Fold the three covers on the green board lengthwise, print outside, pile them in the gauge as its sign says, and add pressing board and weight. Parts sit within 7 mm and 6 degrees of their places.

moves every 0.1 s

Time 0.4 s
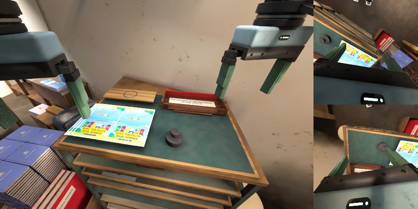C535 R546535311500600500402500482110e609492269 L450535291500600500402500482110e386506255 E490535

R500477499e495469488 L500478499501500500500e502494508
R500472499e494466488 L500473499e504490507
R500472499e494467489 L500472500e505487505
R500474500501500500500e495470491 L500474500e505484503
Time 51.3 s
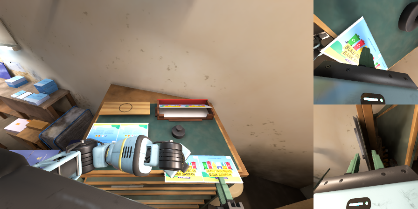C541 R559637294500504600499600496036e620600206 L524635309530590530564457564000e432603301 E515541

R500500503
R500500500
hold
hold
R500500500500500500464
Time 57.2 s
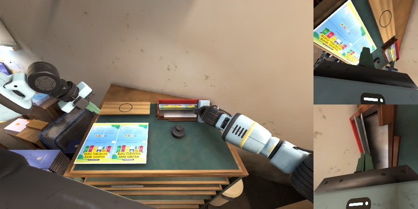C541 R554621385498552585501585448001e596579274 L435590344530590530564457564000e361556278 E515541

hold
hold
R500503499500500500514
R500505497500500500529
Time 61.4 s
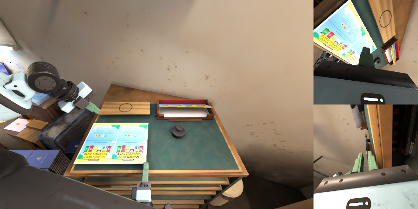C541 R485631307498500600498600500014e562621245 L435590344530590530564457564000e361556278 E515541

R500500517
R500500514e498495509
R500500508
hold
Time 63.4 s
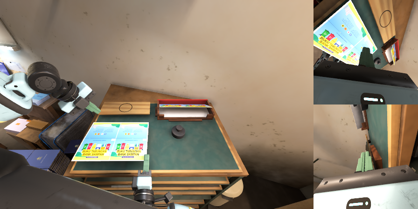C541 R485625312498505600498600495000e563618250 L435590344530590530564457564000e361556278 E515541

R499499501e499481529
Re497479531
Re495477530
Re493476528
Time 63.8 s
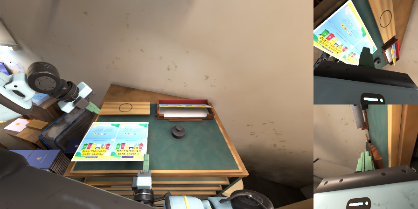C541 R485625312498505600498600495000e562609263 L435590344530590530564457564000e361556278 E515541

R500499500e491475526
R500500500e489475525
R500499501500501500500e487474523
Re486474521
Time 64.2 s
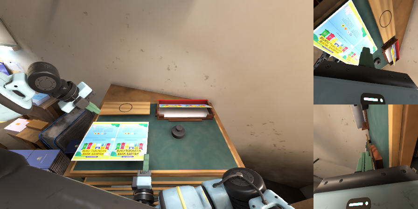C541 R485625313498505600499600495000e558598274 L435590344530590530564457564000e361556278 E515541

R501497500499500500500e487473520
R506488498494500500500e499472519
R513477497489500500500e515474516
R518468497485500500500e527476512
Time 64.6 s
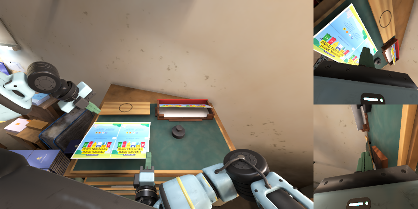C541 R489619311498516599499599483000e558587281 L435590344531590530564457564000e361556277 E515541

R521464497482500500500e532477509
R522462498481500501500e532476507
R522463498481500501500
R522463499482500500500
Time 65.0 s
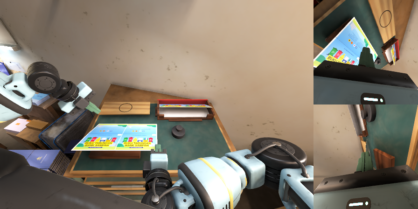C541 R499603310498543590499590457000e572577285 L435590344531590530564457564000e361556278 E515541

R524464499482500500500
R527466498482500500500e528479499
R530469497481500500500e531465500
R534472496481500500500e537451497
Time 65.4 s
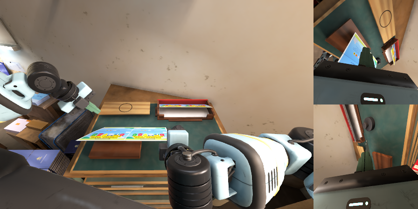C541 R511588309497566575500575434000e584566285 L435590344531590530564457564000e361556277 E515541

R538475494481500500500e543443490
R542479491481500500500e548446480
R546481489481500500500e548463472
R549483489481500500500e546481467
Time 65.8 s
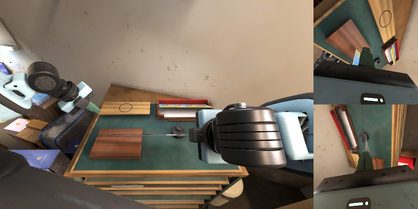C541 R529579306498584554500554416000e604545277 L435590344531590530564457564000e361556278 E515541

R550487489481500500500
R551490487482500500500
R552495484483500500500
R552502480485500500500
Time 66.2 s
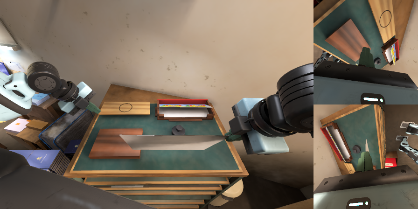C541 R552576300498595531501531405000e622543261 L435590344531590530564457564000e361556277 E515541

R550508477487500500500
R548513475490500499500
R546517474492501499500 L502501499
R542524475494501500500 L512505493
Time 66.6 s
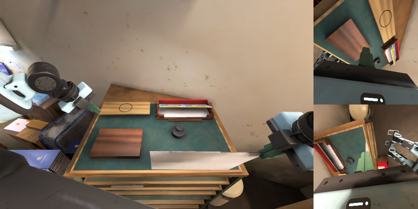C541 R572582289498598517500518402000e634547241 L435591344530590530564457564000e361556278 E515541

R537529482496500500500 L524510485500500501500
R526528504502500499500 L534514479
R515524528508500499500 L539516476
R506520542514500500500 L541518476
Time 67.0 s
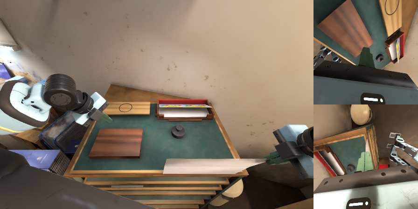C541 R581592295498597524501524403001e638551229 L450597335530591530564458564000e365563283 E515541

R502520544517501500500 L541518475
R501532531517501499500 L542518474e527527522
R501537517518501499500 L542517475
R500533504519500499500 L542516476
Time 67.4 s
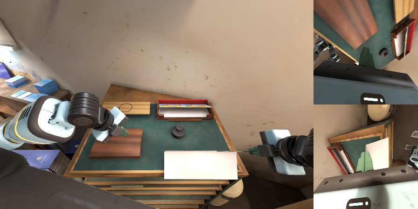C541 R582605306499588548500548412000e637558226 L468605324530591530564458564000e377575293 E515541

R499532495519500500500 L542518476
R500530492520500500500 L543518478
R500529490520500500500 L544519481
R500525490519500500500 L545520485
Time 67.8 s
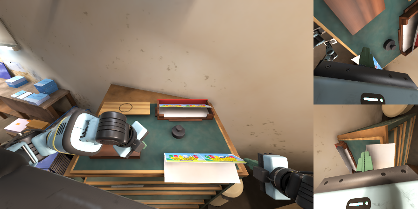C541 R582618302499571571499571429000e638563214 L487612315530591530564458564000e395588300 E515541

R500520491519500499500 L546521487
R500516492519500499500 L546521489
R500515492519500500500 L545521491
R500515493519500500500 L543520493
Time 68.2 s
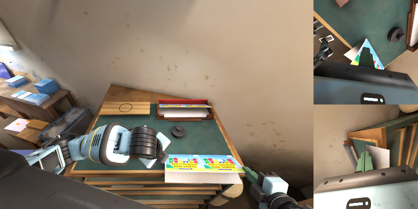C541 R582625298499549587499587451000e637567206 L507622311529591530565458564000e416598303 E515541

R499515494519500499500 L540520493
R499514495519500499500 L534520495
R500513496518500500500e493519500 L528520497
R500510497514500500500 L521517498
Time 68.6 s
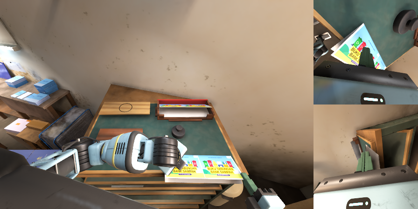C541 R582631296499525597499597475000e634576204 L521630309529591530565458564000e430602302 E515541

R499506499509499500500 L516513498
R499504499 L509507499
R499501500502500500500
L500500500
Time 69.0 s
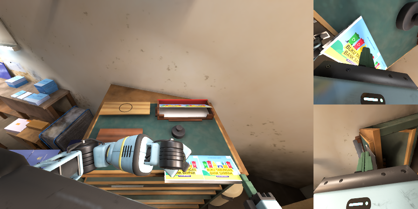C541 R581633296499519598499598481000e633579204 L524632309529591530565458564000e433603301 E515541

hold
hold
L500503501500500499500
R500499500500500500510 L500506502
R500499500500500500509 L500505501500500499500
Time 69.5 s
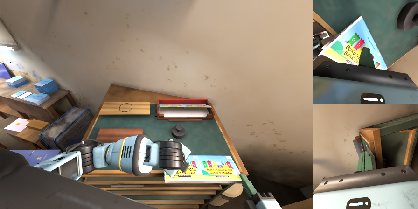C541 R581633296499519598499598481004e633579204 L524634309530590530564457564000e432604301 E515541

R501499500
R507499498
R513499494
R512500482 L500501501
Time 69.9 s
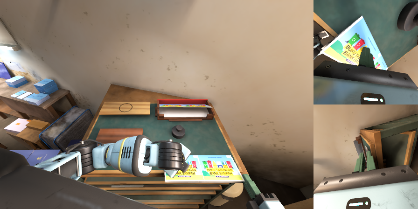C541 R584632295499519598499598481008e634577203 L524634309531590530564457564000e432604300 E515541

R505501473500500499524
R491504478504501499500 L500502500
R477507490508502500523 L500503500
R465508498508501500500 L500504500
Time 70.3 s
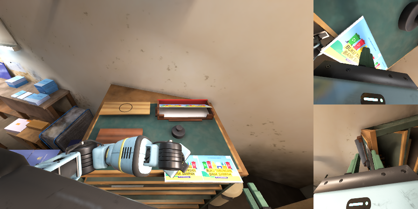C541 R581634287500513599499599487036e633579200 L524635309531590530564457564000e432604300 E515541

R458507500507501499500 L500503501
R456505501506500500500 L500502500
R460504503505500500500e479533513
R472503510
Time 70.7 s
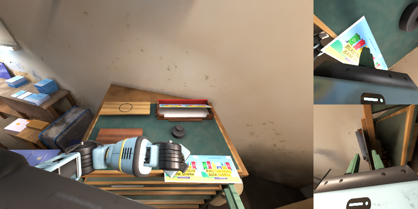C541 R563636287501504600500600496036e624596205 L524636309531590530564457564000e432604300 E515541

R484502516501500500500
R493501518
R498501515
R500500509
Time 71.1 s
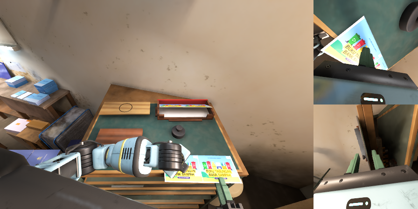C541 R559637294501503600500600497036e620600209 L524636309531590530564457564000e432604300 E515541

hold
hold
R501500500
hold
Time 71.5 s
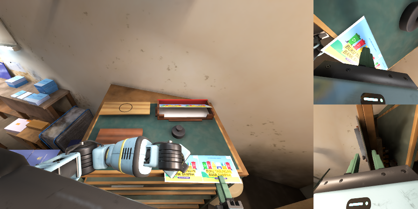C541 R559637295501503600500600497036e620600209 L524636309531590530564457564000e432604300 E515541

hold
R500500500500500500464
hold
hold
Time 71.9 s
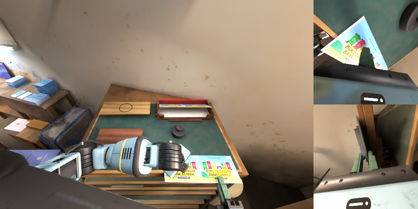C541 R559637295501503600500600497010e620600209 L524636309531590530564457564000e432604300 E515541

hold
hold
hold
L497493500
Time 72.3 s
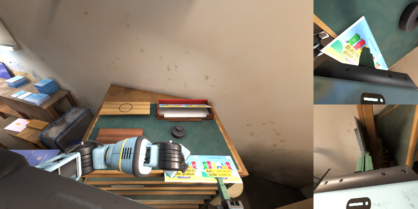C541 R559637294501503600499600497001e620600209 L524635309531590530564457564000e432604300 E515541

L491477501
L482464504
L473460508
R499492500499500500500 L464464512
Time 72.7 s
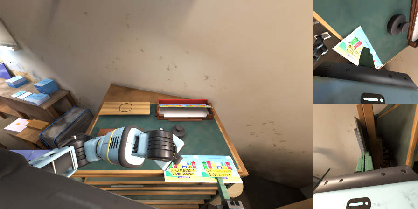C541 R559636294501503600499600497001e620600209 L515621311531590530564457564000e427600304 E515541

R499478501497499500500 L457471517
R499464504495499500500 L453477520
R499456508494499500500e515481505 L452479521500499500500
R498457518494499500500e512483514 L453482524502498499510
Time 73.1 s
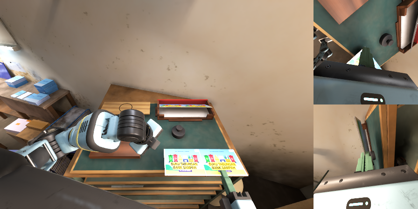C541 R559621297500511599500599489001e625594209 L495610320531590531563456564000e409592305 E515541

R498464530494499500500e506490522 L453485528505495498507
R498475542496499501500e500497529 L457488530508492497515
R498488549497500501500e494502534 L464493530511490496500
R498494552498500500500e491503536 L472496529513488495523
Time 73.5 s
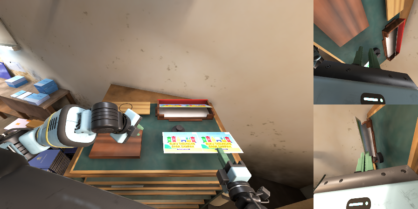C541 R558612315499516599499599484001e625592221 L478606333531583546552444564025e389585298 E515541

R498496552498500500500 L478499528514487495500
R499498552 L482502526513488495512
R499496553498500500500 L483501525514488495500
R498497552e487497536 L482501524514487495511
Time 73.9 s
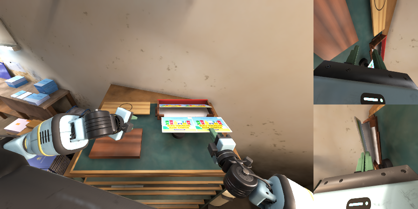C541 R557610338499519598500598481001e620593236 L469607344526570567536429560048e381585291 E515541

R498497552498500501500e485495536 L482501524514487494500
R499498552e484494534 L482501525513488494511
R499497552498500500500 L482501524513488495500
R498499550 L482501523514488495511
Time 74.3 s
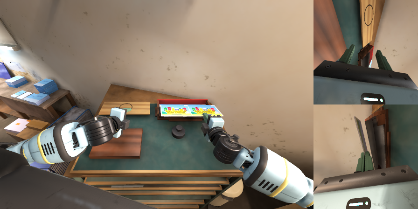C541 R556609361498522598499598478001e613590252 L461607354517553583519415550070e379587286 E515541

R498498548498500500500 L482501523514488494500
R499499540 L481501523513488494511
R500499530499500500500 L481502524513487495500
R500501517499500500500 L482507524512489496505
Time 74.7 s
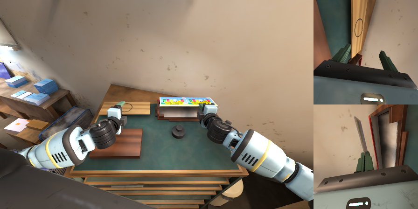C541 R555608376498523597499597477001e605588262 L453608364504535594504406535090e379592282 E515541

R500500507 L483513524509492497500
L485519524506495498500
L488523523
L491523519
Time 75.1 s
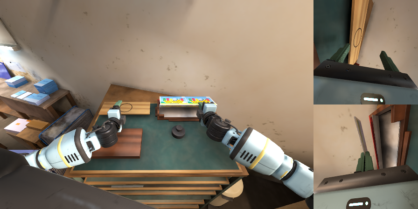C541 R555608377498524597499597476001e604587264 L447617375499528596499404528091e382596281 E515541

L492520516
L495514511
hold
hold
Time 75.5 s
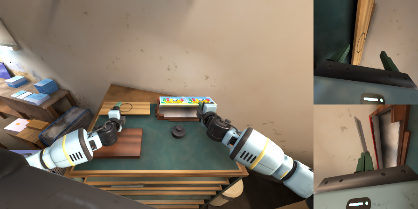C541 R555608377498524597499597476001e604588264 L446621378499528596499404528091e383598281 E515541

hold
hold
R500499502495500500500
R500498505489500500500
R500497509486500500500
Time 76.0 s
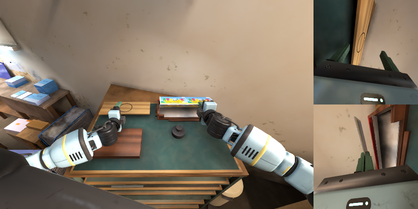C541 R555608378498531595499595469001e604584266 L446621378499528596499404528091e383597281 E515541

R499498510484499500500e498468520
R499497510483499500500
R500497511482500499500
R499500511483500499500
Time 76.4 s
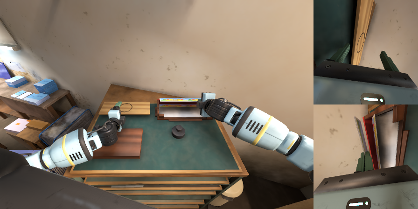C541 R555607383498553585501585447001e602571275 L446621378499528596499404528091e383597281 E515541

R498501511485500500500
R499510509488500501500
R499517508493499500500
R500523505499500500500
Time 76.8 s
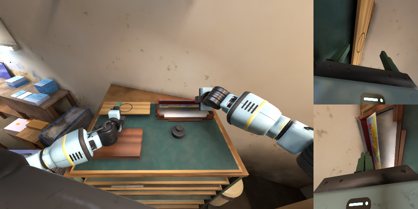C541 R555611387498567574501574433001e595566280 L446621378499528596499404528091e383597281 E515541

R501522501504500500500 L500500500
R501519497509500500500
R501514495512500500500
R500511495511500500500
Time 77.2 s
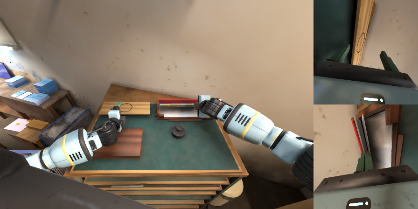C541 R555619387498558581501581442001e595574277 L446621378499528596499404528091e383597281 E515541

R500507496508500500500
R499503498
hold
hold
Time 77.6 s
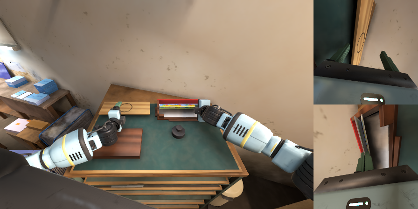C541 R555621386498552585501585448001e597578275 L446621378499528596499404528091e383597281 E515541

hold
R500502499500500500514
R500505498500500500529
R500507496
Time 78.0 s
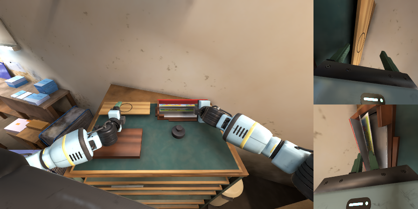C541 R555622385498552585501585448026e596578274 L446621378499528596499404528091e383597281 E515541

R500507495500500500525
R501508495
R501507494
R500503484e511502492
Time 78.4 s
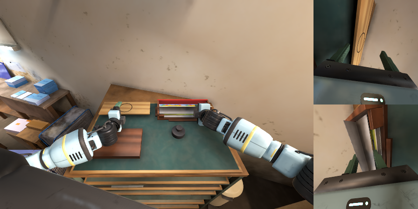C541 R555625382498552585501585448044e597580273 L446621378499528596499404528091e383597281 E515541

R499497473e519501486
R499488465500499499500e524498483
R497481464500498497500e525494483
R494483470500494492500e519490490
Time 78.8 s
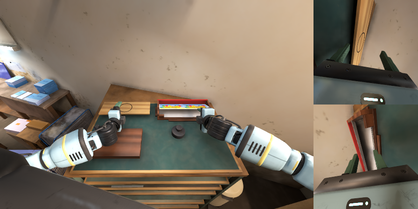C541 R554619368498552585505585448044e607580266 L446621378499528596499404528091e383597281 E515541

R489489478500490487503
R488492483500488485500
R488493484500488485500
R488493484499488485500
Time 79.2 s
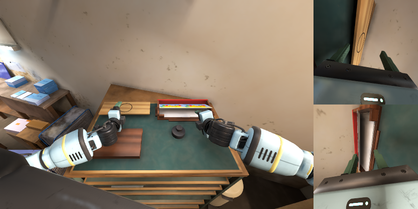C541 R549616359495553585532581452047e611575265 L446621378499528596499404528091e383597281 E515541

R487493484499488486500
R488493484500488486500
R488494484500488485503
R488494484500489485500
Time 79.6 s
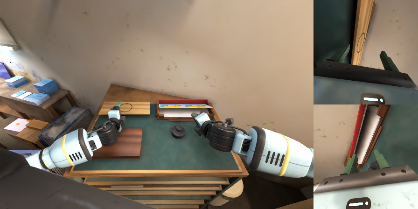C541 R544613352491554584557571459050e613569266 L446621378499528596499404528091e383597281 E515541

R488494484500489485500
R488494484500488486500
R488493484499488486503e500482505
R488494483499488485500e499481506
